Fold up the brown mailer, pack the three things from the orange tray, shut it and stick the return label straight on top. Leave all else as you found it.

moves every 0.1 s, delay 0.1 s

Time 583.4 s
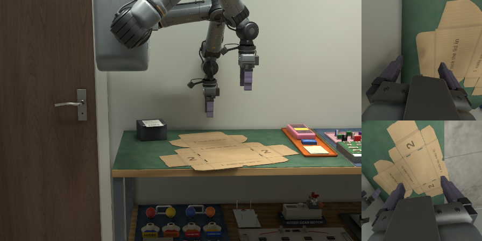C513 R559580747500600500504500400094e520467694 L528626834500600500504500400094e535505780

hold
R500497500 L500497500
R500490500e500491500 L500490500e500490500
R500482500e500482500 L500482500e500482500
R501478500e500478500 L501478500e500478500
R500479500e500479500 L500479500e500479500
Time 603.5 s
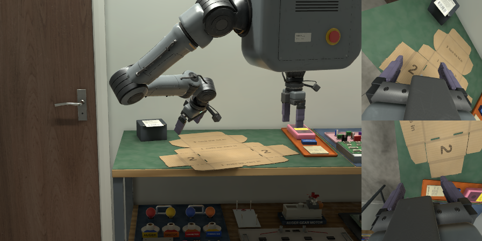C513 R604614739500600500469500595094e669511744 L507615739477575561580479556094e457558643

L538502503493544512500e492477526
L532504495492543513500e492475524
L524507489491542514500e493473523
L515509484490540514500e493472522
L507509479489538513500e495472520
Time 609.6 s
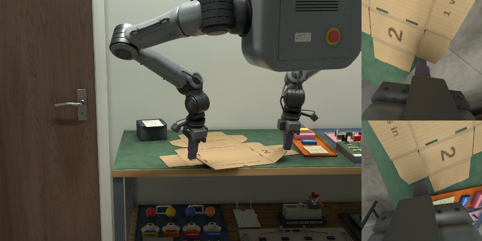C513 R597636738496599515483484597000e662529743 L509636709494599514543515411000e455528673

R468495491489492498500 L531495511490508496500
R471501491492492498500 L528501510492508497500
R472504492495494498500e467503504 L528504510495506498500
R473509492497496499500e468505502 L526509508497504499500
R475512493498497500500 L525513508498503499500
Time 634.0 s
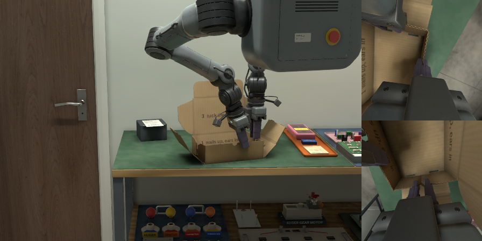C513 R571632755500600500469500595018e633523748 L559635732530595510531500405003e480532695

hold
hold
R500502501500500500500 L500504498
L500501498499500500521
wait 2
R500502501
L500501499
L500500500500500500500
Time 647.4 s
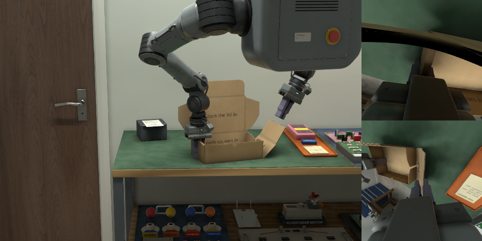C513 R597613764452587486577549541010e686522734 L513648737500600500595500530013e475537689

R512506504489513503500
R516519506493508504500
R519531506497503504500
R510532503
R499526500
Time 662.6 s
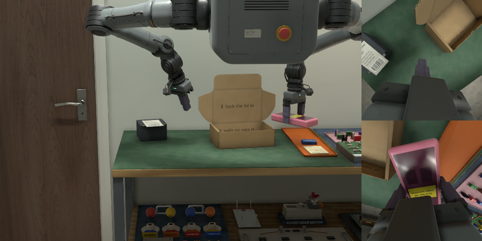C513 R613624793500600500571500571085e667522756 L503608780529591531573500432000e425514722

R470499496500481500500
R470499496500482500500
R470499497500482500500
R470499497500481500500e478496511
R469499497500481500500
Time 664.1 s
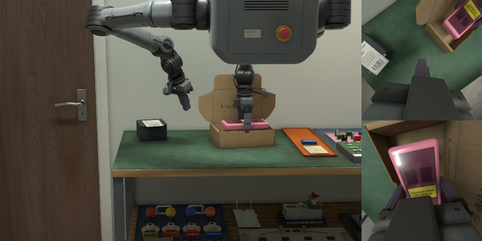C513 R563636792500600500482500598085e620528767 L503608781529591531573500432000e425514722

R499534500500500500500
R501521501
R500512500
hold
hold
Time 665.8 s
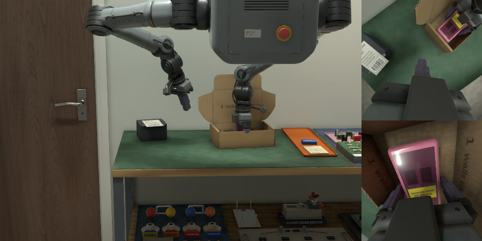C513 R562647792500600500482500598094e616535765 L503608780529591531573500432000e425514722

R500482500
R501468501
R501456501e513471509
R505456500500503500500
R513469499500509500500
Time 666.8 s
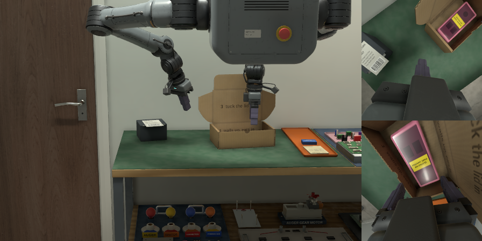C513 R577624791500600501515499599094e638523767 L503608780529591531573500432000e425515722

R527500498500518500500
R527500498500518500500
R528500498499518500500e524499493
R528500498499518500500e524498492
R528500499500519500500e523500491
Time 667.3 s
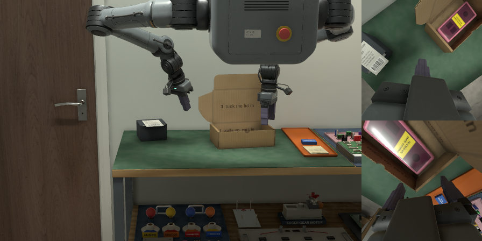C513 R592624791500600500549500587094e652523763 L503608781529591531573500432000e425515722

R527500498500519500500
R527500498500518500500
R527500498500518500484
R526501498500518500500
R525501497500518500500
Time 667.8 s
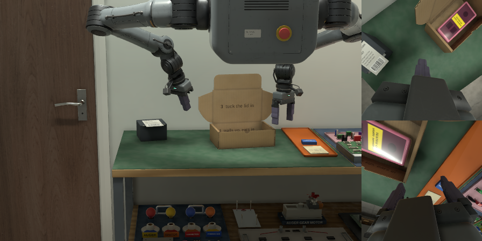C513 R607624789500600500576500564094e665524756 L503608780529591531573500432000e425514722

R524502497500518500500
R524502497500518500500
R524502496500518500500
R524502496500519500500e515498489
R522503496500519500500
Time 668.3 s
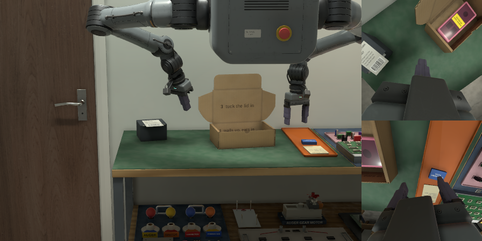C513 R621625787500600500594500533078e675524750 L503608780529591531573500432000e425514722

R520504496500518500500
R517508493499518500500
R514510493500518500500
R511513493500518500500
R510515494500515500500
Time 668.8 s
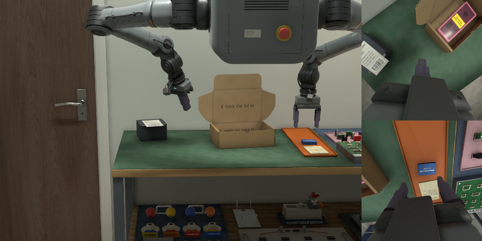C513 R630630784500600500600500498078e680527744 L503608780529591531573500432000e425514722

R510517496500509500500
R509514498
R504507500
hold
R500500500
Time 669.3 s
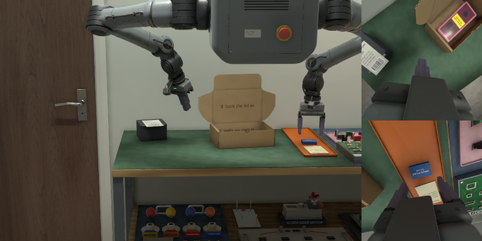C513 R633635783500600500600500490078e681529742 L503608781529591531573500432000e425514722

hold
R500502503
R500507508500498500500
R500512511500496500500
R501518510500496500500
R501519507500497500500e490506507
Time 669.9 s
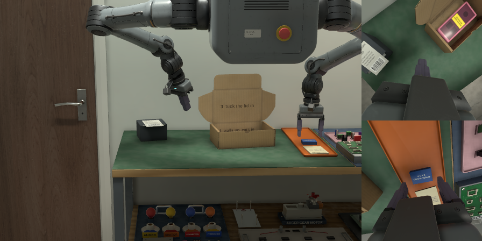C513 R633641787500600500600500495078e678532744 L503608781529591531573500432000e425514722

R500516503
R500511502501500500490
R500508500
R500505500500500500500
hold
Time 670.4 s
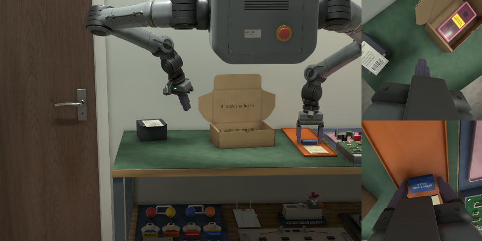C513 R633647788500600500600500496078e675534745 L503608780529591531573500432000e425514722

hold
R500499500500500500484
hold
R500500500
hold
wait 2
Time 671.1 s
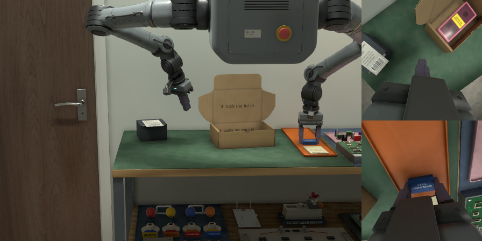C513 R633647788500600500600500496059e675534745 L503608780529591531573500432000e425514722

R499491500
R497481499
R489469498500499500500
R478462496500498500500
R466464495500496500500e492487512
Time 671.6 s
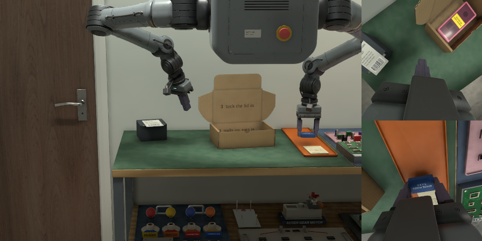C513 R628634787500600501600500497059e678529745 L503608780529591531573500432000e425514722

R458471494499496500500e483490518
R452481497499496500500
R449490500500496500500
R448497502500496500500
R447500504500496500500
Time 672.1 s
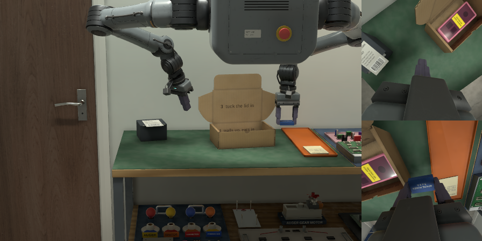C513 R602625786500600500600500506059e663528757 L503608780529591531573500432000e425515722

R447500505500496500500e454505520
R448500505500496500500e453501518
R448500505500497500500
R447500505500497500500
R447500505500496500500
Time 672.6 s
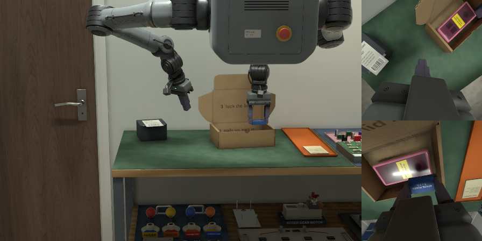C513 R572625789500600500599500512059e636531765 L503608780528591531573500432000e425515722

R449502504500496500500
R455513503501497500500
R465524502501498500500
R481529501
R493527501500499501500e485510495
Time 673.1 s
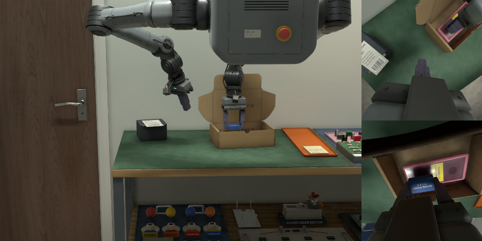C513 R551634790501600500599499517059e612536764 L503608780528591531573500432000e425515722

R499519501
R500511501
R500505500
hold
hold
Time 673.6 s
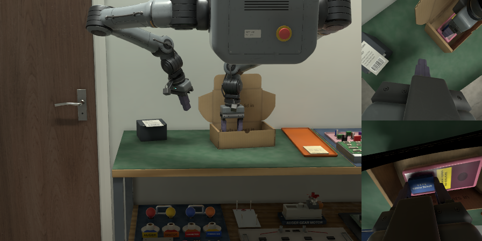C513 R550640790500600500598500518059e610538763 L503608781529591531573500432000e425515722

R500500500500500500514
hold
hold
hold
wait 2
R500493500
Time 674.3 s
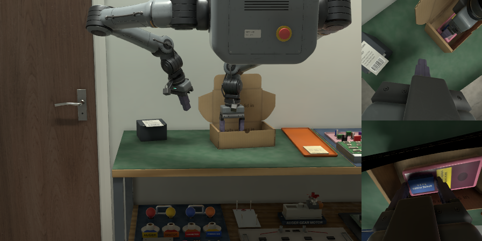C513 R550640790500600500598500518073e610538763 L503608780529591531573500432000e425515722

R500481500
R507470500
R518464497500501500500
R531471495
R544487493500501499500
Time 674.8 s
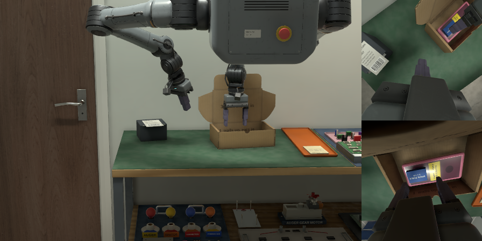C513 R558625789500600501599500517073e623531766 L503608781529591531573500432000e425515722

R553498491499502499500e552495497
R555500491499502500500e553495493
R554500491e552496489
R554501491500501500500e552496485
R554500491500502500500e550495482
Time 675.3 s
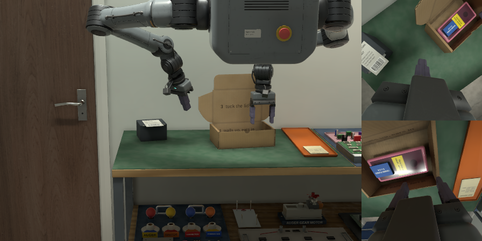C513 R588624784500600500599500514073e652529761 L503608780529591531573500432000e425515722

R554499491e546493480
R553501488499501500517
R551502483500502500500
R550503479500502500500
R549504476500502500500
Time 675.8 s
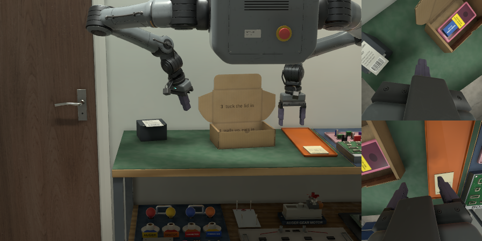C513 R617625776500600500599500511090e677526747 L503608780529591531573500432000e425515722

R542511473500502500500
R531522467499502500500e523501473
R521528471
R514526483500501500500
R509518493
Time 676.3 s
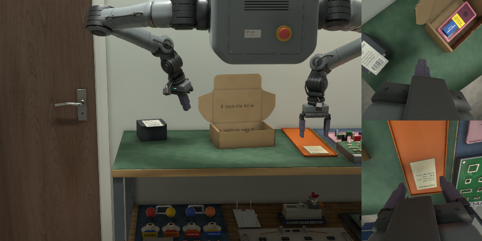C513 R633636762500600500600500508090e689528733 L503608780529591531573500432000e425515722

R504508499
hold
hold
R499515501
R499529501500500499494
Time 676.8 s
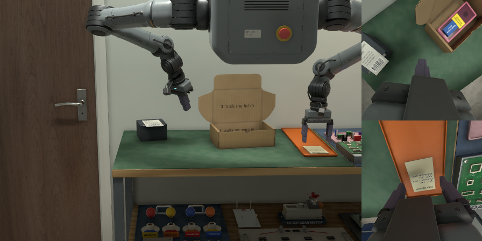C513 R634640762500600500600500508090e689530733 L503608781529591531573500432000e425515722

R499524500
R500511500
hold
hold
R500500501500500500487
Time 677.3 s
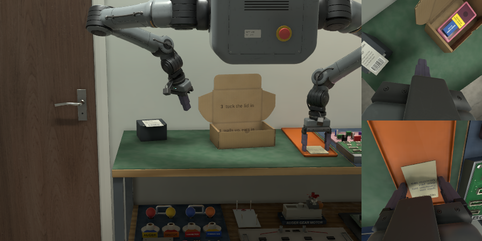C513 R634647762501600500600499508084e686533734 L503608780529591531573500432000e425515722

hold
hold
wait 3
R499491500
R497480499
R489467498500499500500e503486503
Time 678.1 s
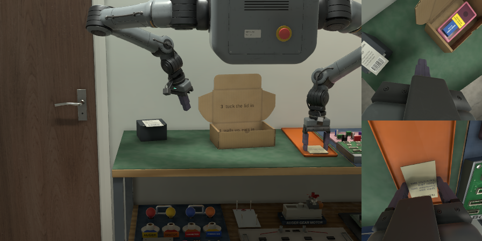C513 R634644762501600500600499508074e687532734 L503608780529591531573500432000e425515722

R478459497500498500500e499485509
R467461499500498500500e489490518
R459470502500498500500e478495527
R455482515499498500500
R456493527499498500500
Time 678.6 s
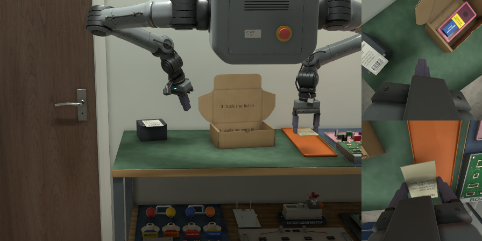C513 R617626762500600500599499511074e679527745 L503608780529591531573500432000e425514722

R456499532500498500500
R456501533501498500500
R456500534500498500500
R457499534500498500500
R457499533e453499520
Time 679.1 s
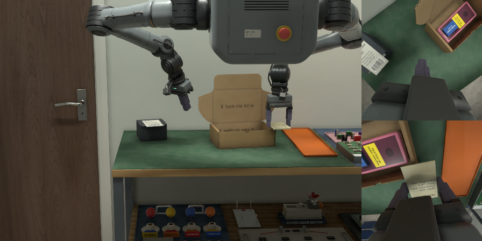C513 R593625780501600499599499515074e654530760 L503608781528591531573500432000e425515722

R457502533501498500500e451498517
R462511529
R468522523
R481529512500499500500
R493529503
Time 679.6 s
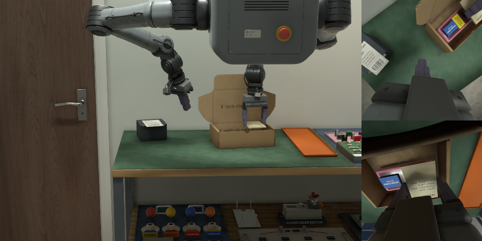C513 R572632796501600500598499517074e630534765 L503608781528591531573500432000e425515722

R501522499
R501512500
R500505500
hold
R501500500
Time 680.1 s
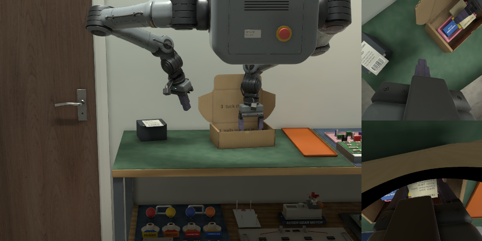C513 R571640796501600500598499518074e628537764 L503608781529591531573500432000e425515722

hold
hold
hold
R500500500500500500513
hold
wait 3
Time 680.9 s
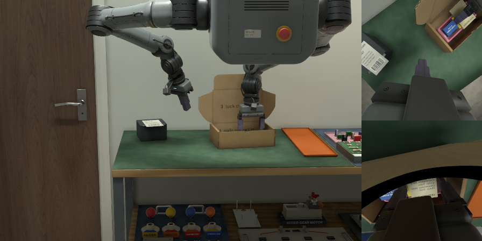C513 R572640796501600500598499518087e628537764 L503608780529591531573500432000e425515722

hold
R500494500 L503497502502500498500
R501482499 L508493505505500496500
R504472499501500501500 L514488508508499494500
R507466498502498501500e521480504 L520483511511498491500
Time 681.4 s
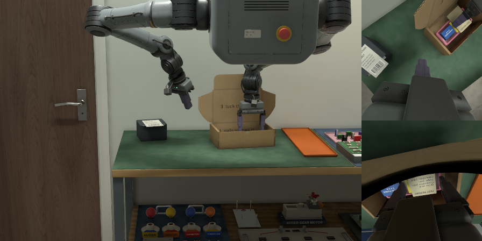C513 R572633795500600501598500518087e632534765 L506605783533586538573501432000e424515720

R509471498505495502460 L523480512513497489500
R508483498508492504460 L523478514514497489500
R509493498510490506460 L523479513514497489500
R510495499512489506500 L522479513514497489500
R511496498512489506460 L523478513514498489500
